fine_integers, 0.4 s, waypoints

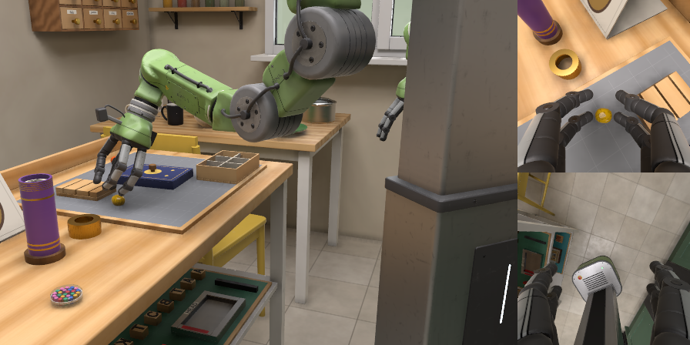R 366 -272 105, 4 2 -100, -40 -91 -3, 126, tips 18 -74 147, 18 74 147, -18 74 147, -18 -74 147. L 403 464 60, -12 48 -87, 97 25 0, 31, tips 18 24 146, 18 -23 147, -18 -24 147, -18 24 147. Base. Camera -620 578 377, 88 -38 -29, -40 -92 0
36641,-27212,10498,-30505,6426,-553,12610,1844,-7383,14668,1842,7364,14674,-1842,7364,14674,-1842,-7364,14674,40263,46450,5971,-16549,-21312,-4424,3095,1845,2386,14632,1842,-2308,14659,-1842,-2352,14652,-1842,2353,14668,0,0,0

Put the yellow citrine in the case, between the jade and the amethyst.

36717,-27172,10481,-30505,6427,-560,12610,1844,-7381,14669,1842,7362,14674,-1842,7362,14674,-1842,-7362,14674,40391,46398,3735,-16095,-21585,-4294,3531,1845,2532,14631,1842,-2544,14613,-1842,-2566,14647,-1842,2571,14665,9,2,-3
